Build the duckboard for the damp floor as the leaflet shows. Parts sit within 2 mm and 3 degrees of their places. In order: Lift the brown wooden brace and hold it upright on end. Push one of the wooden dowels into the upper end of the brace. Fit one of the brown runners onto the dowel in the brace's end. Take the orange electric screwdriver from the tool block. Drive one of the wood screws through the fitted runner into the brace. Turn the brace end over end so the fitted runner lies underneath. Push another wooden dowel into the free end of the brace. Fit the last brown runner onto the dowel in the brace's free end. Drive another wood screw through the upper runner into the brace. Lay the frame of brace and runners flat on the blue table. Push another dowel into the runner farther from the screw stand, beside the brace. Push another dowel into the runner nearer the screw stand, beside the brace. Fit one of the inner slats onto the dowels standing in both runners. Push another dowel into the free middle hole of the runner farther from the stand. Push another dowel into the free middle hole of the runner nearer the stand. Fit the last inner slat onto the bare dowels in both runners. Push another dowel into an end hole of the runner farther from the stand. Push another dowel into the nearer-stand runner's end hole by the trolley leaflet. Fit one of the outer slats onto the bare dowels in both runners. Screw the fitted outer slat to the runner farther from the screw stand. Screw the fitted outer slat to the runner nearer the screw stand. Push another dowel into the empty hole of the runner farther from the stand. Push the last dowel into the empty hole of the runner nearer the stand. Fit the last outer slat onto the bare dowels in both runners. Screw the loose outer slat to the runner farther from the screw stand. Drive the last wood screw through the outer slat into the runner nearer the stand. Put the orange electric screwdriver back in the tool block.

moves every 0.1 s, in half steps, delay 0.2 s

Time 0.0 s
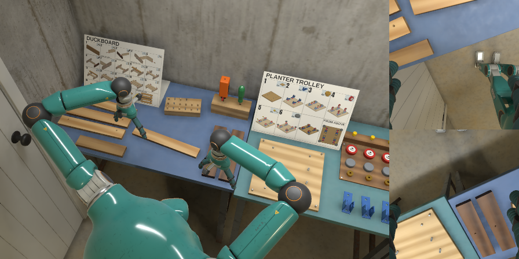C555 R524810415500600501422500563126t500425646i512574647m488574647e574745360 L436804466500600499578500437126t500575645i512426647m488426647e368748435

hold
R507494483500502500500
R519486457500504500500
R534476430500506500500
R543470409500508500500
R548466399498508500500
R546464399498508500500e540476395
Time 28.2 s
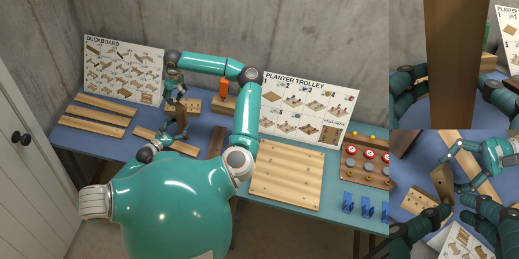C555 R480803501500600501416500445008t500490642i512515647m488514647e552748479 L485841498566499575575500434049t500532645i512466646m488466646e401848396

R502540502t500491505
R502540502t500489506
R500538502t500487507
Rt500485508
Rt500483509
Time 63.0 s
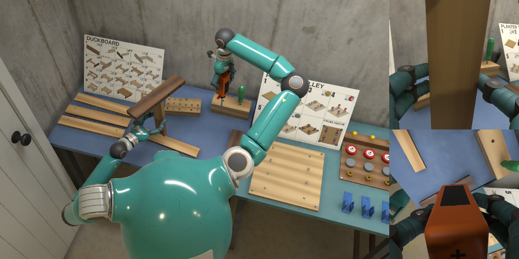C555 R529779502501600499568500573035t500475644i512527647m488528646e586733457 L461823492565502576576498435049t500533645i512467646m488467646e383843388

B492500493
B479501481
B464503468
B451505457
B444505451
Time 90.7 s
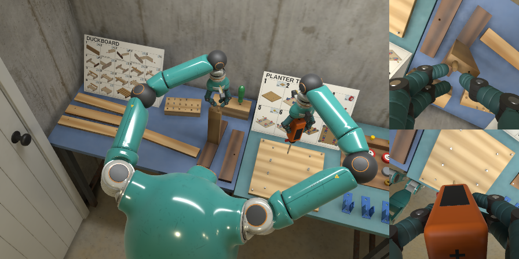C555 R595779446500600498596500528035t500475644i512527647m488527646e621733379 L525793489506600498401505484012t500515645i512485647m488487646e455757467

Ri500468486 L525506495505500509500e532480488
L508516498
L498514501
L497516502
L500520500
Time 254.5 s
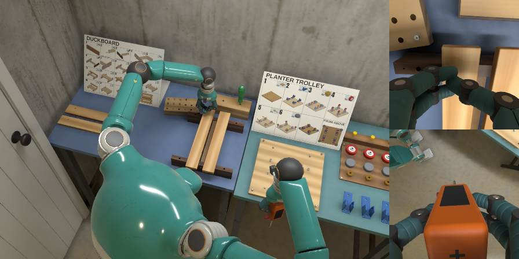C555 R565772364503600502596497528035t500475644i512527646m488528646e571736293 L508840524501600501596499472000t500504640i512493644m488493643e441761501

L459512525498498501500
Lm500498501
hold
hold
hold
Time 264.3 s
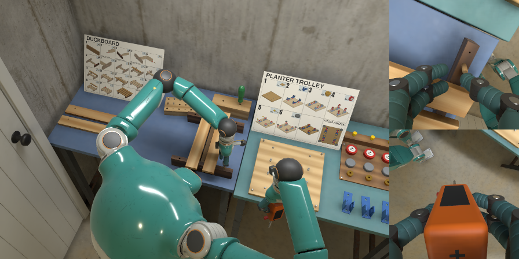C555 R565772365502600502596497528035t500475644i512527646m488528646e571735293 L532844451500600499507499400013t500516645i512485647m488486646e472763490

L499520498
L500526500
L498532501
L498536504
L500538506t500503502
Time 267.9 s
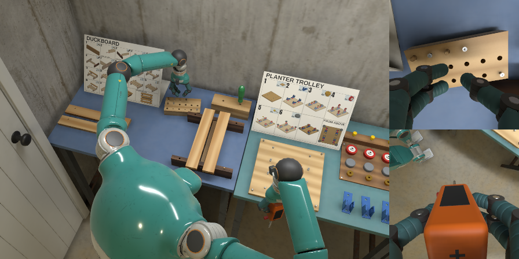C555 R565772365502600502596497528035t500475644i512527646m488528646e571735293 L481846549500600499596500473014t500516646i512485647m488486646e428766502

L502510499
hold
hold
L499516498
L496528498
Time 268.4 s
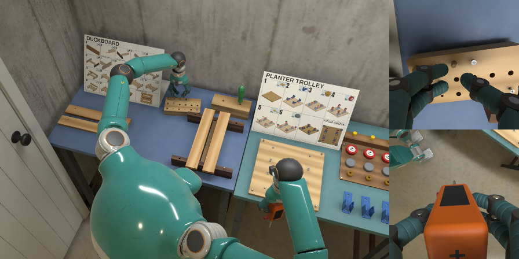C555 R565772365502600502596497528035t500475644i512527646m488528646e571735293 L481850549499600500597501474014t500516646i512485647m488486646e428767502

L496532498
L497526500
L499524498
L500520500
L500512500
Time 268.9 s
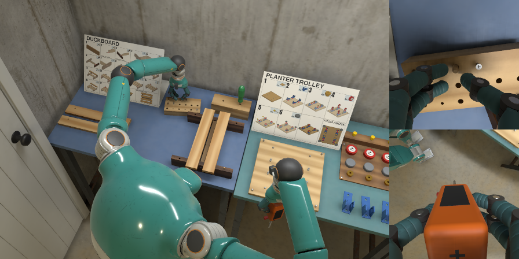C555 R565772365502600502596497528035t500475644i512527646m488528646e571735293 L480856549499600500597501474014t500516646i512485647m488486646e429771502

hold
Lt500495500i500505500m500504500
Lt500494500i500506500
Lt500494500i500506500m500505500
L500502500t500494499i500506499m500505500
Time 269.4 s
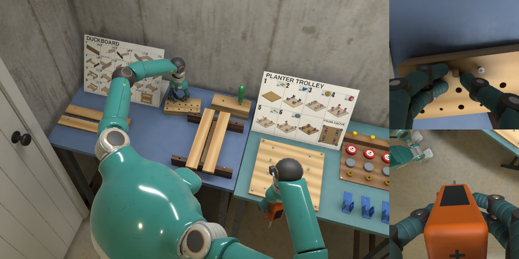C555 R565772365502600502596497528035t500475644i512527646m488528646e571735293 L480858549499600500596501474009t500514646i512487647m488488646e429772502

Lt500494499i500506499m500505500
Lt500499500i500501500m500505500
Lt500498499i500503499m500501500
Lt500495497i500506497m500502498
Lt500493497m500502498
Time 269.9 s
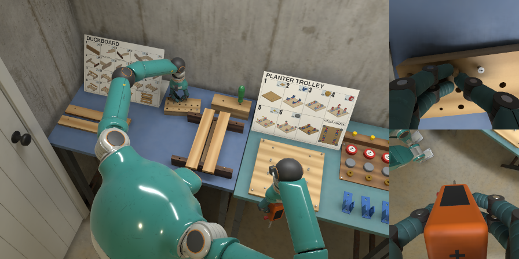C555 R565772365502600502596497528035t500475644i512527646m488528646e571735293 L480858549499600500597501474000t500509646i512491647m488495647e429772502

Li500507497
Li500507498
Lm500501500
hold
L500498500
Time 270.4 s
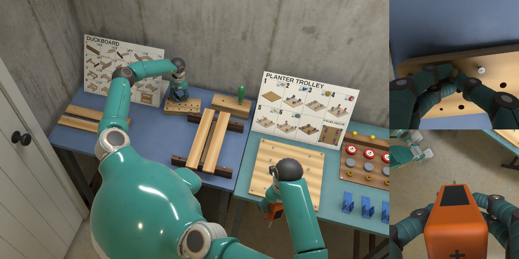C555 R565772365502600502596497528035t500475644i512527646m488528646e571735293 L480858549499600500597501474000t500507645i512491647m488496645e429772502

L500478500
L502454499
L510426494502496499500
L525418483500488500500t500496499
L558442463498474501500t500498499i500506497m500499500e527464498
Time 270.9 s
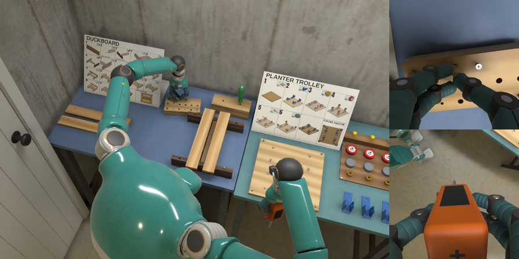C555 R565772365502600502596497528035t500475644i512527646m488528646e571735293 L481851549499600500597501474000t500507645i512491647m488496645e427767502

L591476443500460503500t500498499
L607494434501454504500i500505498
L608494432501452504500
L605494432501454504500
L604494434500454503500
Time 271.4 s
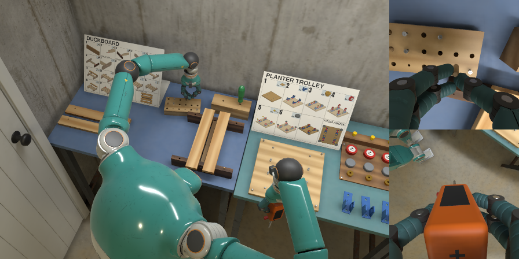C555 R565772365502600502596497528035t500475644i512527646m488528646e571735293 L501841536497600501600503505000t500508645i512492647m488495645e441762501

L605494432500452503500
L605496432500452503500
L605496432500452503500
L605496432500452503500
L597500437500456503500
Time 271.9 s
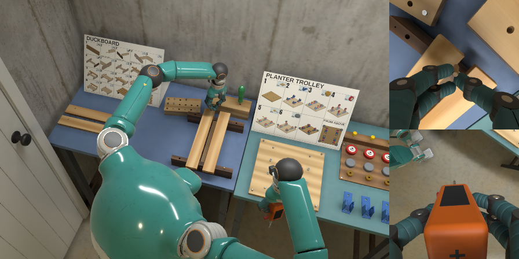C555 R565772365502600502596497528035t500475644i512527646m488528646e571735293 L529839518494600499588506546000t500508645i512491647m488495645e466764493

L585508445500462503500
L552524468501478502500
L519536489
L498528501500498500500
hold
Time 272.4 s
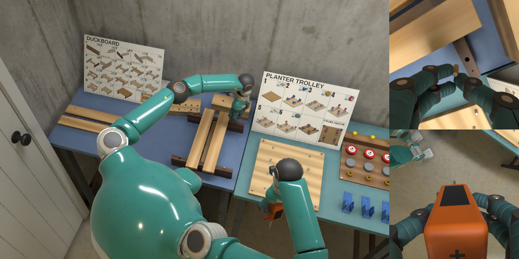C555 R565772364502600502596497528035t500475644i512527646m488528646e571735293 L549843504492600497570508571000t500508645i512491647m488495645e485771480

hold
hold
L508506512503500500500
L513512521504500502500
L510516515
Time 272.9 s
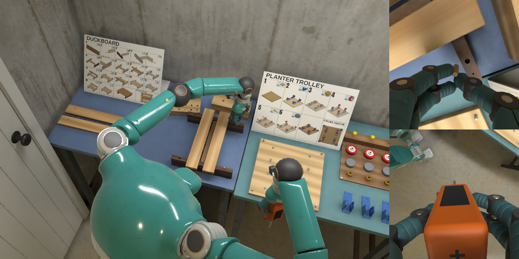C555 R565772365502600502596497528035t500475644i512527646m488528646e571735293 L549844505492600497569508572000t500508645i512491647m488495645e487772479

L505514509
L501514504503500500500
L501512502
hold
L500502500
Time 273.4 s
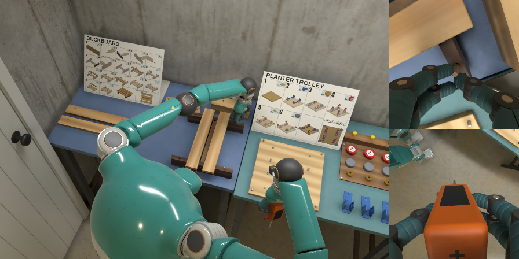C555 R565772365502600502596497528035t500475644i512527646m488528646e571735293 L551848508491600500569506572000t500508645i512491647m488495645e492778473

hold
hold
L502504499
L502506499t500498499i500504498
L500504497t500499500i500501500
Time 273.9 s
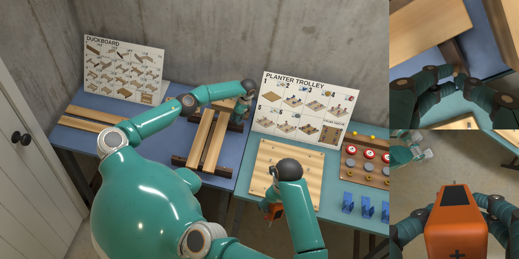C555 R565772365502600502596497528035t500475644i512527646m488528646e571735293 L551849508491600500569506572000t500508645i512491647m488495645e492778472

L500500500t500501500i500499500m500499500
Lt500503500i500497500m500497500
L500494500t500504500i500496500m500496500
L500482500t500505500i500496500m500495500
L500472500t500505500i500496500m500494501
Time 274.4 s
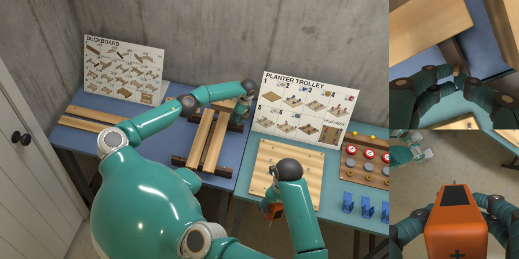C555 R565772365502600502596497528035t500475644i512527646m488528646e571735293 L551849508491600500569506572001t500510645i512490647m488494645e492778473

L500470500m500495501
L497474500m500496501
L492484499500500494500
L482494497501500489500
L473500494500500484500e429460562
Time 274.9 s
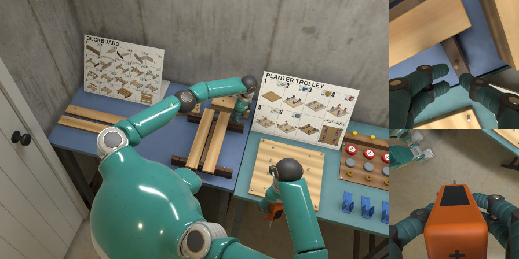C555 R565772365502600502596497528035t500475644i512527646m488528646e571735293 L551843508491600500569506572012t500515645i512485647m488487646e488772478

L478504493498500489500e449474539
L490510495
L500518497
L502516499500500500500
L500518500
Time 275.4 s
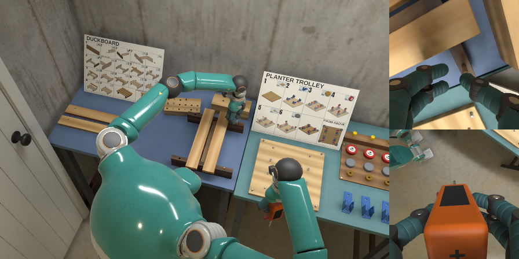C555 R565772365502600502596497528035t500475644i512527646m488528646e571735293 L547844506500600500570500572012t500515645i512485647m488486646e478767486

L498522501
L497530500
L497536500t500502501
L496540498
L495540497t500504503
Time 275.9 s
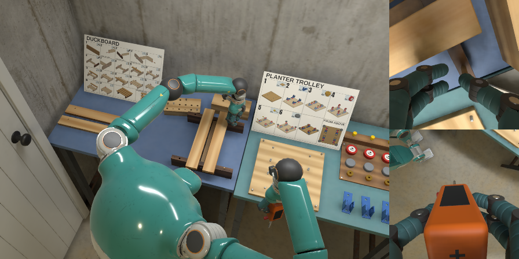C555 R565772364502600502596497528035t500475644i512527646m488528646e571735293 L548848507501600501569498572010t500513643i512485647m488486646e478769486

L493540495t500505504
L493542495t500507505
L492542494t500508505
Lt500510506
Lt500511506
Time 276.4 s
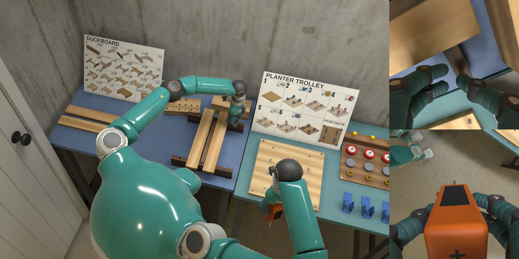C555 R565773364502600502596497528035t500475644i512527646m488528646e571735293 L548849507502600502569497572007t500510642i512485647m488486646e479771485

Lt500512506
Lt500513507
L492540494t500514507
L492544494t500514507
L492546494t500515507
L492546494t500516507
Lt500518507
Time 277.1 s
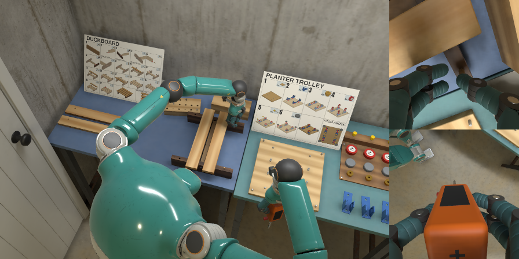C555 R565772364502600502596497528035t500475644i512527646m488528646e571735293 L548850507503600502569497572008t500511644i512485647m488486646e478771486

hold
Lt500520507m500499500
L493524495t500530506i500492500m500491501
L492492497t500542503i500483499m500482500
L479460500t500550499i500478499m500478500
L454428502498496501500t500521498i500484500
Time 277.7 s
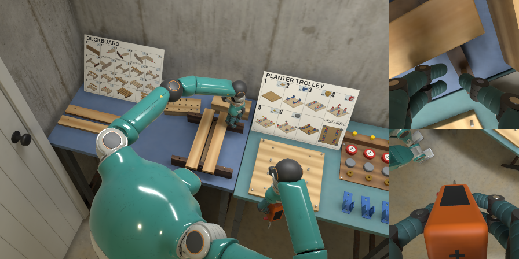C555 R565773365502600502596498528035t500475644i512527646m488528646e571736293 L547849506500600500570500572049t500541648i512475647m488475647e478770486

L419436501500492500500t500494498
L392482501498492501500t500484500
L381510503498490501500t500488500
L379514504498490501500t500494500
L379512504498490501500
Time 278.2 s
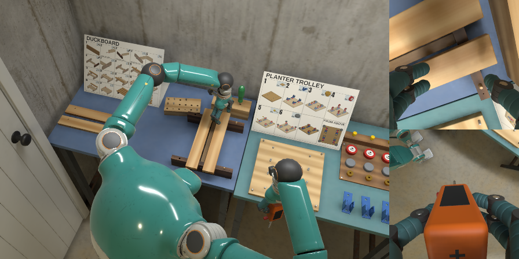C555 R565772365503600502596497528035t500475644i512527646m488528646e571735292 L522839507501600501564499577061t500541646i512463647m488462646e455757497

L376512504497490503500
L375512503497490503500
L378512503498490501500e393484495
L381512503498490501500e394484488
L379510504498490501500e394490481
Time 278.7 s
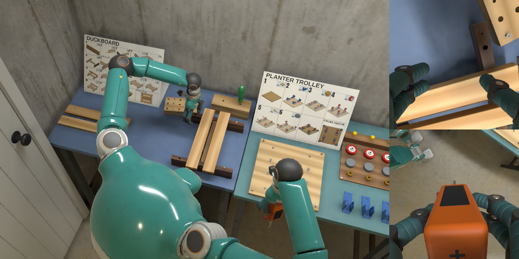C555 R565772365503600502596497528035t500475644i512527646m488528646e571735292 L493841508500600501557499582060t500540646i512463647m488462646e424752500

L378512503498490501500e394494473
L378510503500490500500
L376510504498490501500
L379510504498490501500
L379510504498490501500
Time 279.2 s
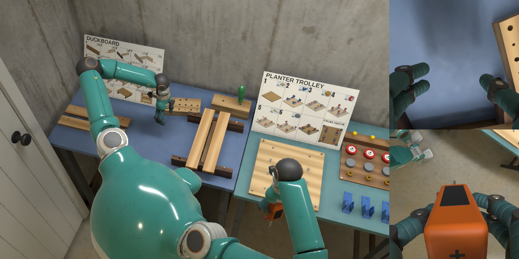C555 R565772365503600502596497528035t500475644i512527646m488528646e571735292 L457843509501600500548499588060t500540646i512463647m488462646e395750491

L378510503500490503500
L376510504500490503500
L381508503500490500500
L379508504500490500500
L378508503498490501500e447498432
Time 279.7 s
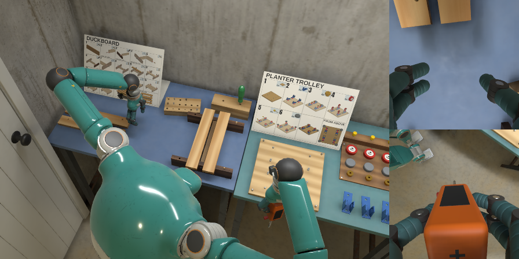C555 R565772365502600502596497528035t500475644i512527646m488528646e571735292 L427845510501600500541499591060t500540646i512463647m488462646e373749475

L378508503498490501500e453500437
L379508504500490500500e463498442
L379508504501490502500e470496447
L378510503500490503500e478500456
L386514503498490501500e482502468
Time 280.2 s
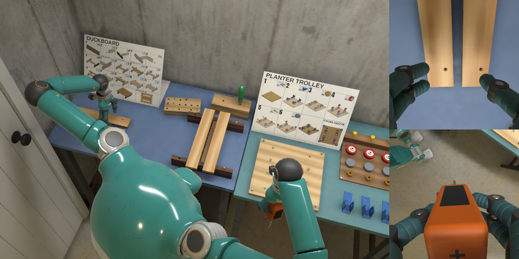C555 R565772365502600502596497528035t500475644i512527646m488528646e571735293 L395847511501600500532500595060t500540646i512463647m488462646e361748458

L399522503500492500500e495494488
L433532502501494502500e506492510
L470540502e515496527
L496532501e515498527
hold
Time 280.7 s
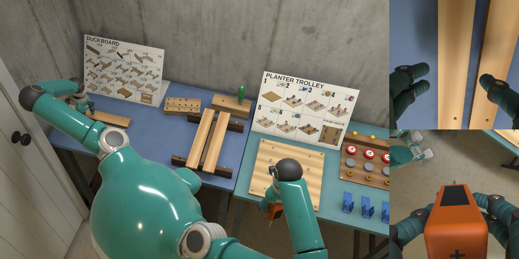C555 R565772365502600502596497528035t500475644i512527646m488528646e571735293 L373855512500600500526500597060t500540646i512463647m488462646e361747456

L500504500
L500500500
hold
hold
hold
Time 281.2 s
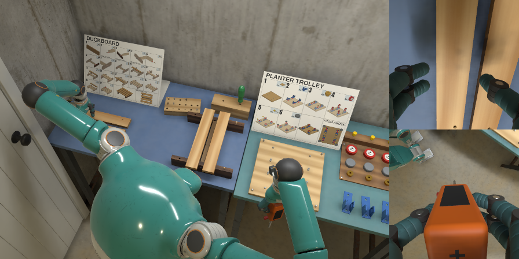C555 R565772365502600502596497528035t500475644i512527646m488528646e571735293 L373856512500600500526500597060t500540646i512463647m488462646e362747458

L502498499
L502496499
hold
hold
L497520500500502500500
L496538498499504498500e518500532
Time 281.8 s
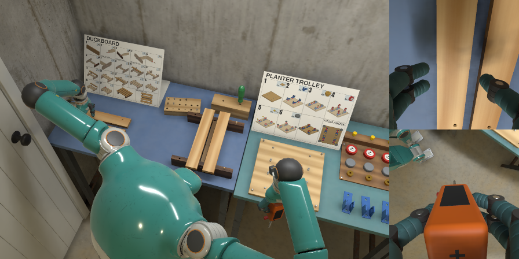C555 R565772365502600502596497528035t500475644i512527646m488528646e571735293 L374855512500600500526500597060t500540646i512463647m488462646e362747457

L499542498e524498540
L499538498500502500500t500496500i500504500m500504500e523500536
L500532500t500488500i500511500m500512500e519504531
L500526500t500495500i500503500m500503500e515504524
L500514500t500489498i500509499m500508499
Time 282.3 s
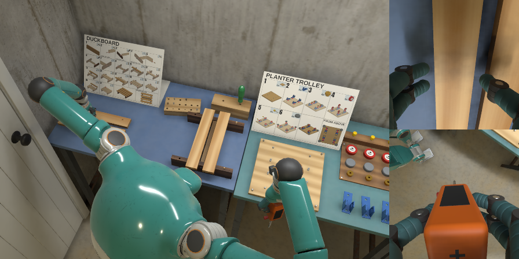C555 R565772365502600502596497528035t500475644i512527646m488528646e571735293 L373864511500600500528500596056t500537646i512464647m488464647e367747466

Lt500476492i500519495m500518495
Lt500463484i500530490m500529491
Lt500462483i500531489m500529490
Lt500462483i500532489m500531490
hold
